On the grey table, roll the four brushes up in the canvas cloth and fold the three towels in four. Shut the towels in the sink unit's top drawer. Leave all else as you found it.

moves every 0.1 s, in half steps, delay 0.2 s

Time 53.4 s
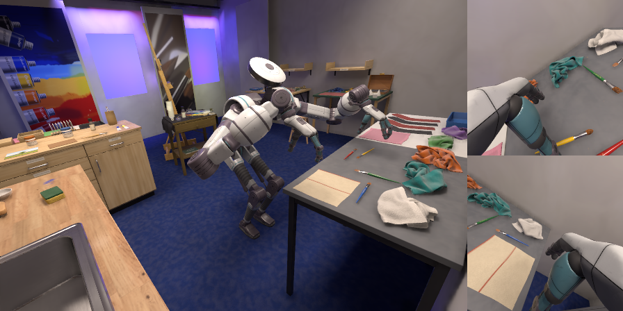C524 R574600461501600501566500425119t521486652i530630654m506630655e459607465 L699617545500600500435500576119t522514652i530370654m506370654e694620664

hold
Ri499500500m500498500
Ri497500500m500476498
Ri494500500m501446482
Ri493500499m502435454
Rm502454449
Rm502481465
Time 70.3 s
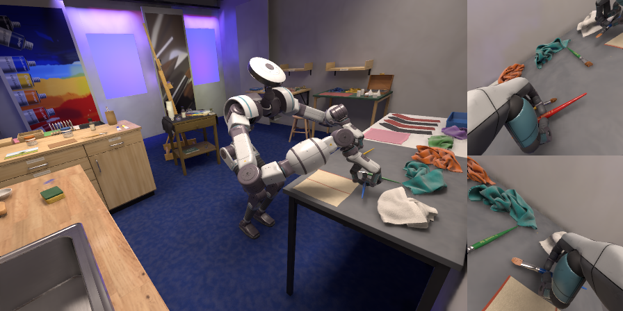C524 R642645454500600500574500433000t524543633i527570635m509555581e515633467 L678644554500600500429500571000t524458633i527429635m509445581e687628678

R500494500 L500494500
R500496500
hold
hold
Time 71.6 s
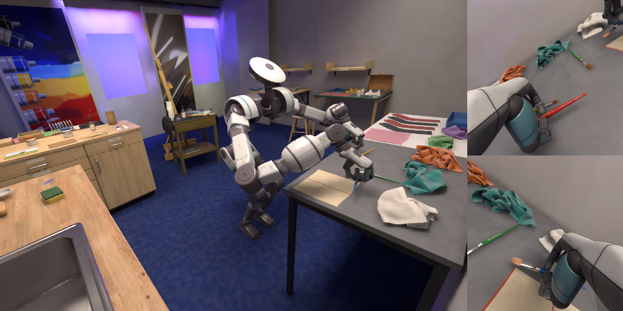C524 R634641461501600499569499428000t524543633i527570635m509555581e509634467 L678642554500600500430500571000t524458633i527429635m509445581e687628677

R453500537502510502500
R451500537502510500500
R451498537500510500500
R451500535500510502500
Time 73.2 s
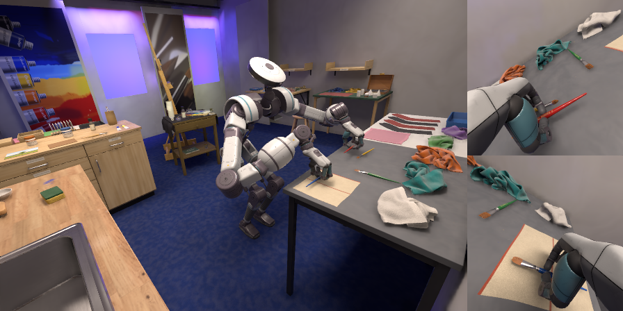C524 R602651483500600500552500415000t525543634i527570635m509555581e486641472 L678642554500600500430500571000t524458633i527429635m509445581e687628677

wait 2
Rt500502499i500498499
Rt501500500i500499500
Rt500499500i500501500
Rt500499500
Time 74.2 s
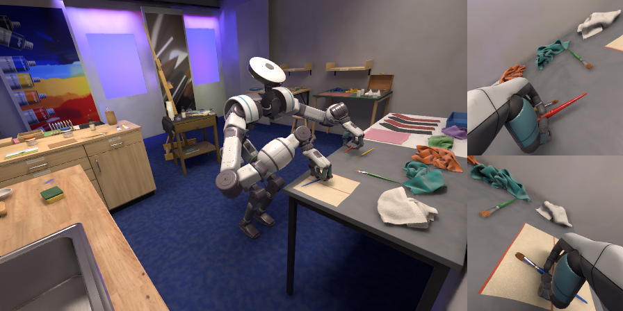C524 R602651483500600500553500415001t525542634i527571635m509555581e486641473 L678642554500600500429500571000t524458633i527429635m509445581e687628677

Rt500496500m500500506
Rm500500504
Rm500500503
hold
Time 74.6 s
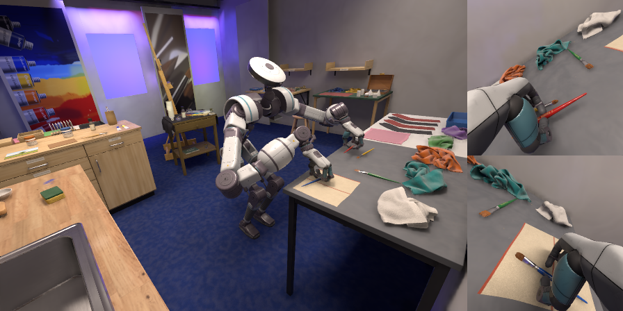C524 R602651483500600500553500415012t524535634i526581635m509554591e486641473 L678642554500600500429500571000t524458633i527429635m509445581e687628677

hold
R500490500t500499500i500502500
R500476500
R500458500
R500446500500498500500e516460475
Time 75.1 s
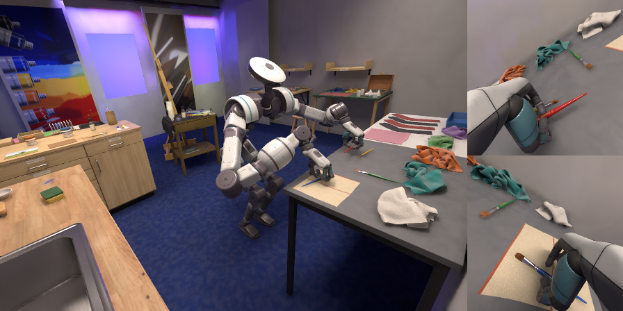C524 R602650483500600500553500415013t524534634i526582635m509554593e486641472 L678642554500600500429500571000t524458633i527429635m509445581e687628677

R504450500500488500500e498440468
R508464499500476500500e488448475
R516476495500470500500e489470487
R527480494500468500500
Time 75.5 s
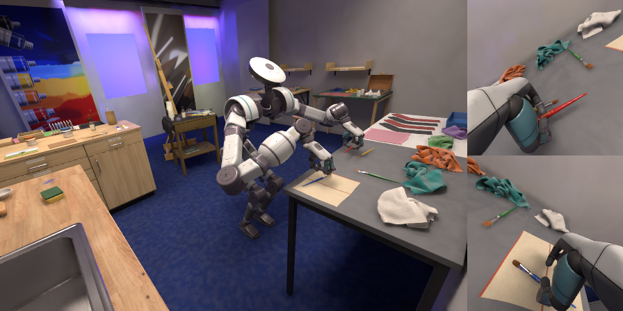C524 R603640483500600500557500418014t524534634i526583635m509554593e488634468 L678642554500600500429500571000t524458633i527429635m509445581e687628677

R537480493500466500500
R541484493500466498500
R545488491500468498500
R549490492500468498500
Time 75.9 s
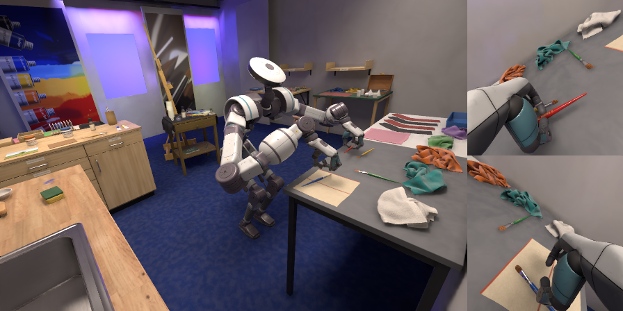C524 R610636482500600500577500436014t524534634i526583635m509554593e489628465 L678642554500600500429500571000t524458633i527429635m509445581e687628677

R555490492500468500500
R555492494500468500500e540508501
R555494494500468498500e540512503
R553498494500468498500
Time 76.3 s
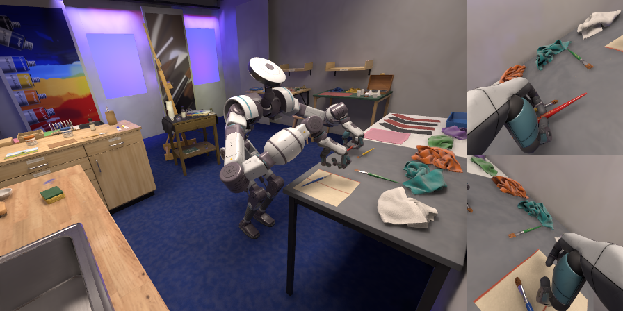C524 R621634480499600500590501455014t524534634i526583635m509554593e496628465 L678642554500600500429500571000t524458633i527429635m509445581e687628677

R550498496500468498500
R548498497500468498500
R548500501500468498500
R548500501500468498500
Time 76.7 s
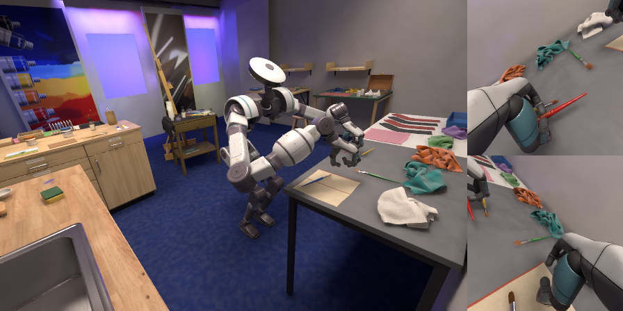C524 R631633480500600500598500478014t524534634i526583635m509554593e505629465 L678642554500600500429500571000t524458633i527429635m509445581e687628677

R548502501500466500500
R548504501500468500500
R550504506500468498500
R552504506498468498500
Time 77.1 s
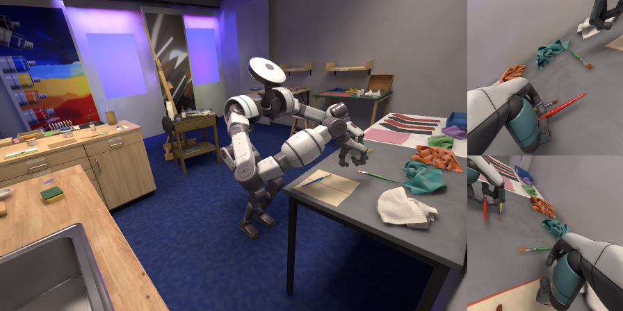C524 R642634480499600500600501502014t524534634i526583635m509554593e514628465 L678642554500600500429500571000t524458633i527429635m509445581e687628677

R554504506498468500500
R554506506500468500500
R554508508500468500500
R555510510500468500500
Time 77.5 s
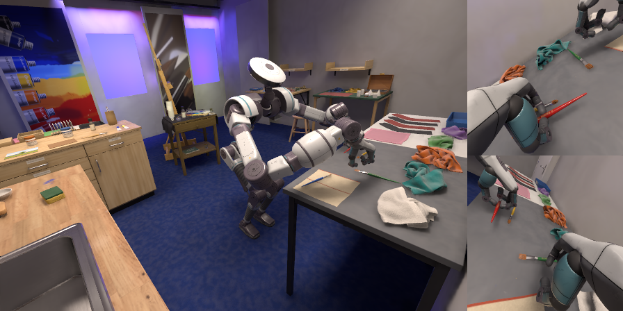C524 R651634481500600500597500522014t524534634i526583635m509554593e522627466 L678642554500600500429500571000t524458633i527429635m509445581e687628677

R557510510500468498500
R555510510500468498500
R549512510500472500500
R543510509498476500500
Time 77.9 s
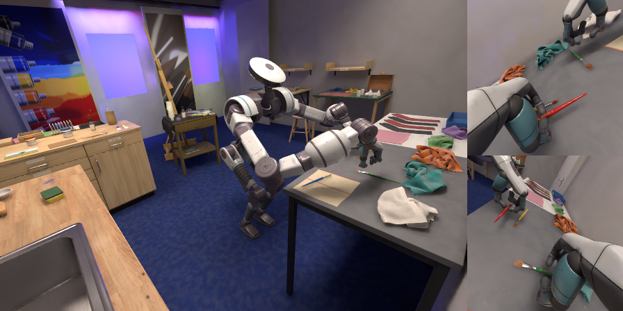C524 R664637483500600500588500548014t524534634i526583635m509554593e539625469 L678642554500600500429500571000t524458633i527429635m509445581e687628677

R534506506498484500500
R522504506500490500500
R510502503500494500500
R502502500 Li501504498
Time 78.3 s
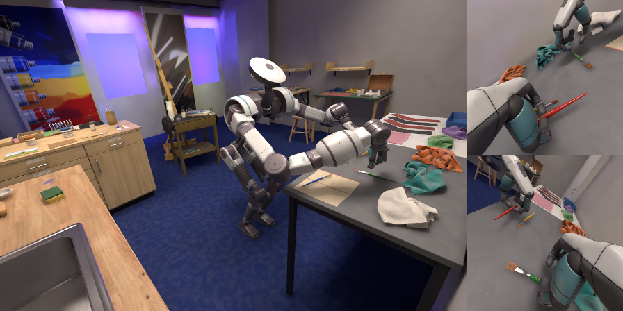C524 R671638485500600500581500558014t524534634i526583635m509554593e547624472 L678642554500600500429500571000t524458633i527429635m509445581e687628677

hold
hold
R500502498
R500506496
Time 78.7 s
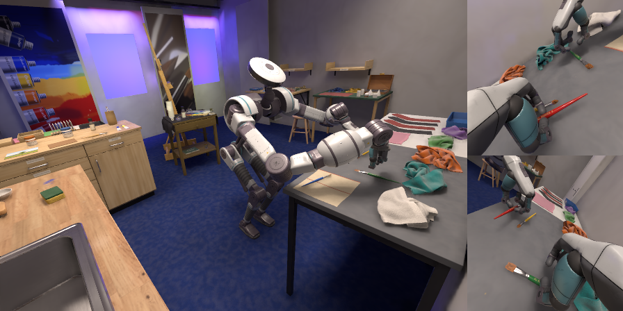C524 R672638485500600500580500560014t524534634i526583635m509554593e549623472 L678642554500600500430500571000t524458633i527430635m509445581e687628677

R501512492
R501518490
R501524490
R499526490
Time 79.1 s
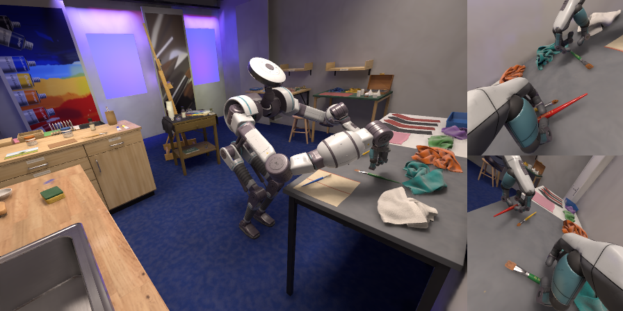C524 R672640484500600500580500560014t524534634i526583635m509554593e548624473 L678642554500600500429500571000t524458633i527430635m509445581e687628677

R499528490
R501528492
R502530496e492508501
R502528500
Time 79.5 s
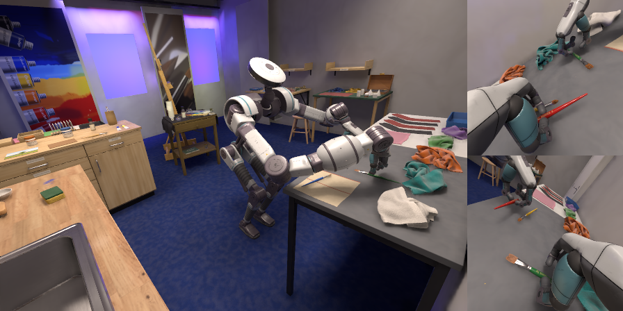C524 R672646482500600500580500560014t524534634i526583635m509554593e547627473 L678642554500600500429500571000t524458633i527430635m509445581e687628677

R500526500
R498522502
R500516500
R500510500
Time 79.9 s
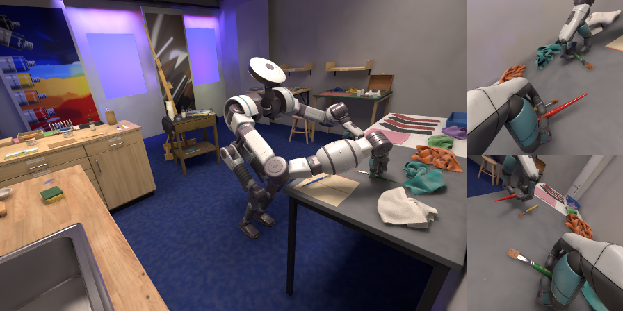C524 R672651482500600500580500560014t524534634i526583635m509554593e547628474 L678642554500600500429500571000t524458633i527430635m509445581e687628677

R500506500
hold
Rt500499500i499500501
hold
Rt500502500i499499501
Rt500505500i500496501
hold
Ri500495500
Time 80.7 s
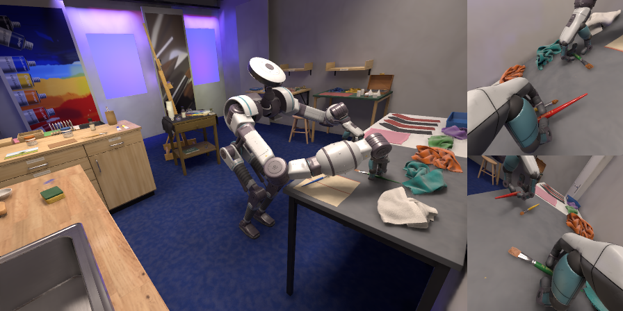C524 R672653482500600500580500560014t524534633i526582635m509554593e546629474 L678642554500600500429500571000t524458633i527430635m509445581e687628677

Ri501495500
Rt500501500i500495500
Rt500502500i500495500
Rt500503500i500496501
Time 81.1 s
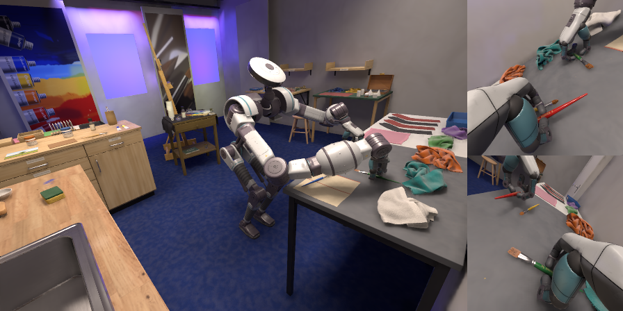C524 R672653482500600500580500560007t524538633i526578635m509554593e546629474 L678642554500600500429500571000t524458633i527430635m509445581e687628677

Rt500503500i500496501
Rt500504500i500496501
Rt500504500i501495500
Rt500500499i500499499
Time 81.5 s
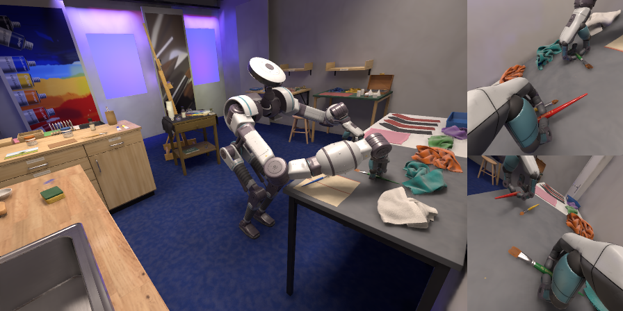C524 R672653482500600500580500560002t524541633i527573635m509554593e546629474 L678642554500600500429500571000t524458633i527430635m509445581e687628677

Rt501502498i501498498m500500497
Rm500499496
Ri500497500m500500496
Ri500497500m500500496
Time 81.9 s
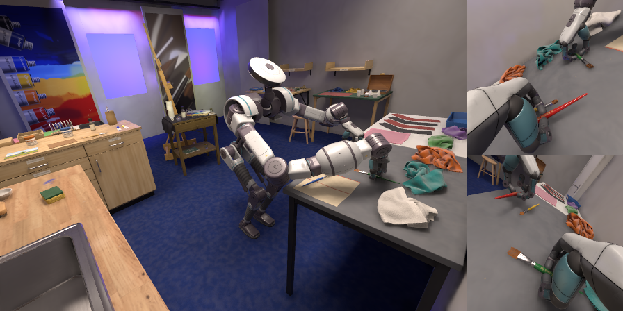C524 R672653482500600500580500560001t524542633i527572634m509554591e546629474 L678642554500600500430500571000t524458633i527430635m509445581e687628677

Rm500500496
Rt500503499m500500496
Rm500500496
hold
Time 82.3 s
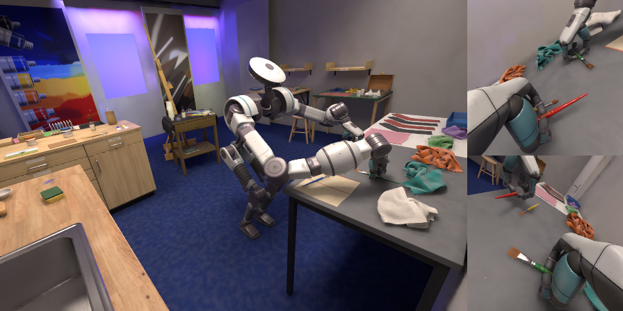C524 R672653482500600500580500560000t524542633i527572635m509554586e546629474 L678642554500600500429500571000t524458633i527430635m509445581e687628677

R500502498m500501497
R500498498
R500494498
R500488500
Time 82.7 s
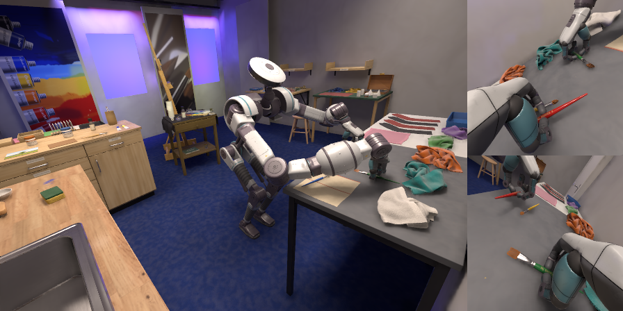C524 R672653482500600500580500560000t524542633i527572635m509555582e546629474 L678642554500600500429500571000t524458633i527430635m509445581e687628677

R500484500i501497499
R500482500
R500480500i500497499
R500480500
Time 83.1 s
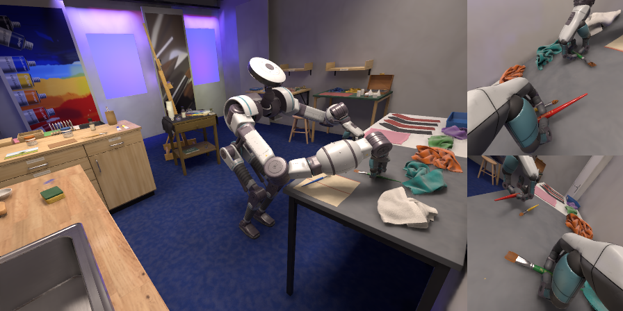C524 R672650482500600500580500560000t524543632i527571635m509555581e547628474 L678642554500600500430500571000t524458633i527430635m509445581e687628677

R498480500
R498482500t501503499
R500482500i501497498
R502486500
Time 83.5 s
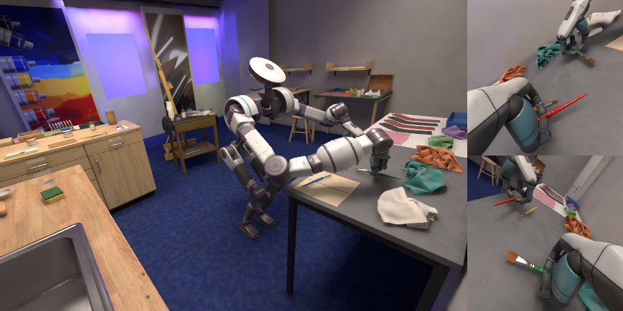C524 R672647482500600500580500560000t524543633i527571635m509555581e547626473 L678642554500600500429500571000t524458633i527430635m509445581e687628677

R502490500
R500494500
hold
hold
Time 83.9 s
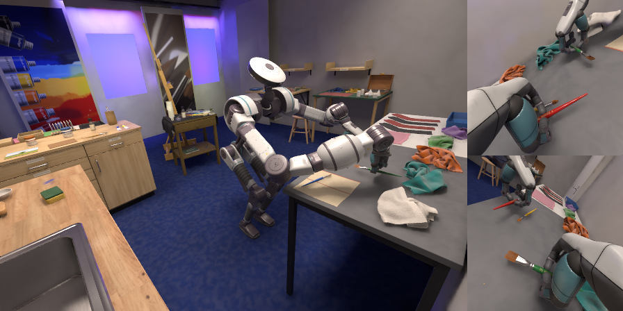C524 R672644482500600500580500560000t525543633i528571635m509555581e548625473 L678642554500600500429500571000t524458633i527430635m509445581e687628677

R500500500
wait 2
R496498500500504500500
R490498499500506500500
R482496497500510500500
R476494496500514500500
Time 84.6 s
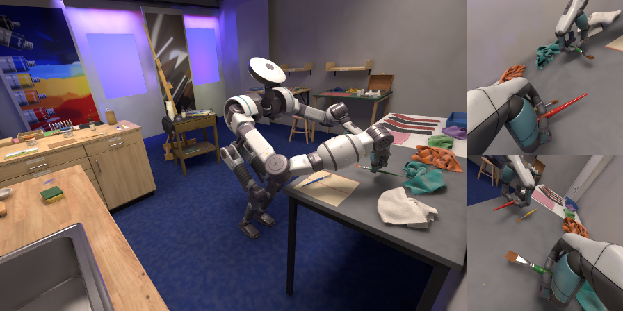C524 R672643482500600500581500558000t525543633i528571635m509555581e547625472 L678642554500600500430500571000t524458633i527430635m509445581e687628677

R472492496500518498500
R466494496500522500500
R464496495502524500500e451506486
R464494495502524500500
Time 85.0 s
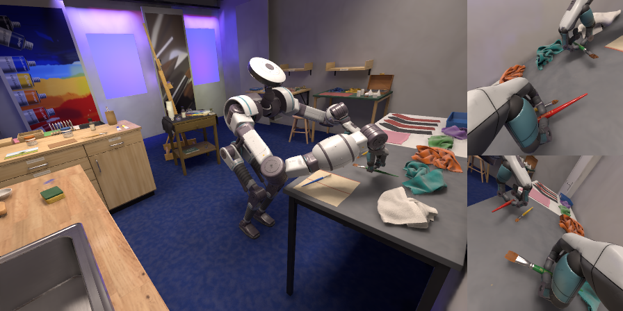C524 R666642481500600500587500549000t525543633i528571635m509555581e539627470 L678642554500600500430500571000t524458633i527430635m509445581e687628677

R464494497500522500500
R464496497500522500500
R464496495500522500500
R464496495502524500500
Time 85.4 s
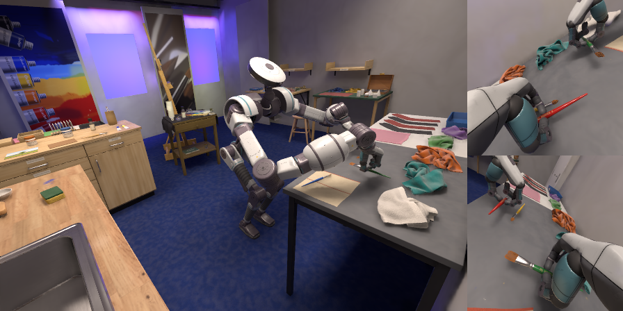C524 R660641480500600500594500535000t525543633i528571635m509555581e532628468 L678642554500600500430500571000t524458633i527430635m509445581e687628677

R464496497502524500500
R464496497500522500500
R464496497500522502500
R464498497500524502500
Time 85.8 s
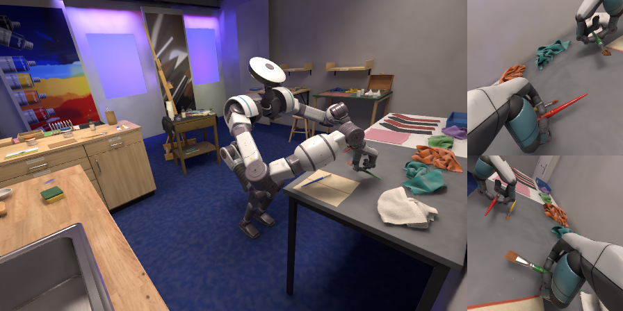C524 R651640479500600500599500517000t525543633i528571635m509555581e521630467 L678642554500600500430500571000t524458633i527430635m509445581e687628677

R462498497500524500500
R462500497500522500500
R462500497500522500500
R464500497500522500500
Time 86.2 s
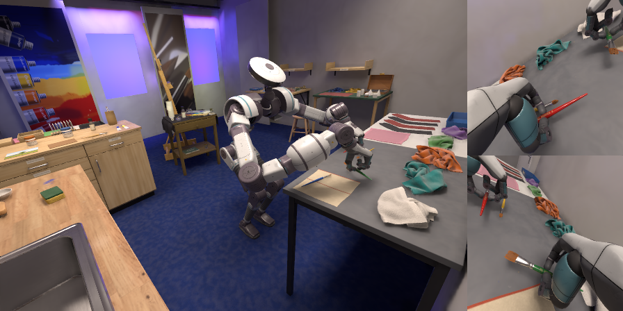C524 R644640478500600500600500499000t525543633i528571635m509555581e513631466 L678642554500600500430500571000t524458633i527430635m509445581e687628677

R464498497500524502500e464496495
R464500497500524502500
R464500497500522500500
R464502499502522500500
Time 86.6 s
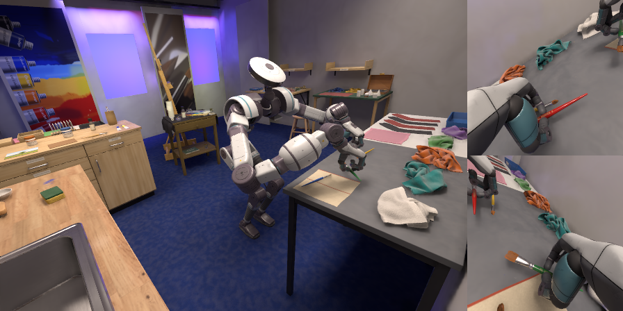C524 R637640478500600500599500485000t525543633i528571635m509555581e507631466 L678642554500600500430500571000t524458633i527430635m509445581e687628677

R462502497500524500500
R462502499500524502500
R462504501500522502500
R464502499500522502500
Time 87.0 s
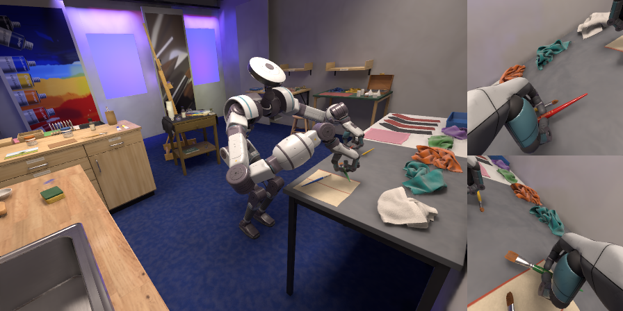C524 R629640477500600500595500468000t525543633i528571635m509555581e500631466 L678642554500600500430500571000t524458633i527430635m509445581e687628677

R464504497500524500500
R462504499500524500500
R462506499500522502500
R464504499500522500500
